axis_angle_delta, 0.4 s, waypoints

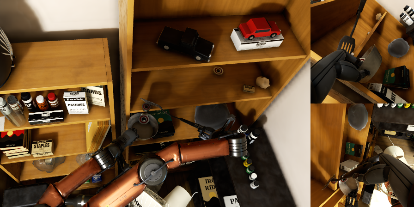R -96 -742 1225, 97 -5 -25, -25 -32 -91, 1, tips 16 32 105, 19 63 109, 6 27 73, -9 36 47. L 111 -614 1068, -2 -54 -84, 5 84 -54, 0, tips 13 -33 104, 18 -43 106, 2 -42 105, -10 -45 101. Camera -170 -172 2214, 23 -48 -85, -82 -57 10

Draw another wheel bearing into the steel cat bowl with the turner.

right position: -0.2 0.9 0.1; rotation: 0.68 0.36 0.64 0.7; gripper: 0.0; thumb: 0.2 2.0 -0.8; index: -0.2 -1.9 -0.3; middle: 0.0 -0.1 -0.3; ring: 0.0 0.0 0.1
left position: 0.0 0.0 0.1; rotation: -0.98 -0.20 -0.03 0.3; gripper: 0.0; thumb: 0.2 -3.1 -1.7; index: -0.2 2.0 -1.0; middle: 0.2 0.9 -0.5; ring: 0.0 0.3 -0.2
